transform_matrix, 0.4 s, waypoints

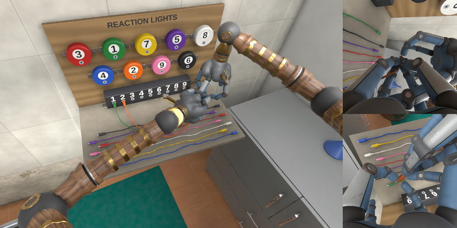R 733 -218 164, -10 16 -98, 84 54 0, 18, tips 0 -19 162, 130 0 169, 0 19 162, -131 0 169. L 712 -186 173, 51 -79 -34, 73 18 67, 2, tips 0 9 180, 10 0 180, 0 -12 180, -12 0 180. Base. Camera 169 184 821, 60 -24 -77, -33 -94 4
right matrix: -0.527 0.844 -0.101 0.733 0.829 0.537 0.159 -0.218 0.188 0.000 -0.982 0.164; gripper: 0.018; thumb: 0.000 -0.019 0.162; index: 0.130 0.000 0.169; middle: 0.000 0.019 0.162; ring: -0.131 0.000 0.169
left matrix: 0.465 0.725 0.507 0.712 0.587 0.176 -0.790 -0.186 -0.662 0.666 -0.344 0.173; gripper: 0.002; thumb: 0.000 0.009 0.180; index: 0.010 0.000 0.180; middle: 0.000 -0.012 0.180; ring: -0.012 0.000 0.180
base: 0.000 0.000 0.000

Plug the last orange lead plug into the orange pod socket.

right matrix: -0.507 0.857 -0.095 0.755 0.844 0.516 0.147 -0.272 0.175 -0.006 -0.984 0.221; gripper: 0.020; index: 0.145 0.000 0.159; middle: 0.000 0.019 0.163; ring: -0.145 0.000 0.158
left matrix: 0.455 0.725 0.517 0.713 0.596 0.183 -0.782 -0.182 -0.662 0.664 -0.349 0.173; gripper: 0.000; thumb: 0.000 0.002 0.175; index: -0.002 0.000 0.174; middle: 0.000 -0.001 0.174; ring: -0.002 0.000 0.174
